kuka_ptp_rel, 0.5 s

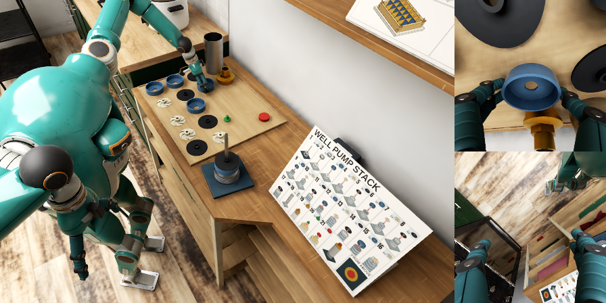R joints -12 104 59 126 -57 108 138, 254 -360 1135, 0 -1 -100, 0 100 -1, 126, tips 0 -75 146, 12 74 147, -12 74 147. L joints 83 116 -118 107 -95 24 122, 319 603 830, 33 11 -94, -32 95 -1, 82, tips 0 52 146, 12 -47 146, -12 -47 147. Torso joints 469. Base. Camera 558 -613 1730, -7 66 -75, 99 10 -1

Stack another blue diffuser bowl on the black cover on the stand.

R: PTP_REL {A1 0.01, A2 -0.11, A3 0.02, A4 0.03, A5 -0.02, A6 0.07, A7 -0.02}
L: PTP_REL {A1 1.06, A2 3.08, A3 2.67, A4 1.68, A5 2.29, A6 3.92, A7 -2.91}
L: GRIP(65.9)
L: SET_thumb({thumb_x 0.0, thumb_y -1.6, thumb_z -0.6})
L: SET_middle({middle_x 0.0, middle_y 2.1, middle_z -0.4})
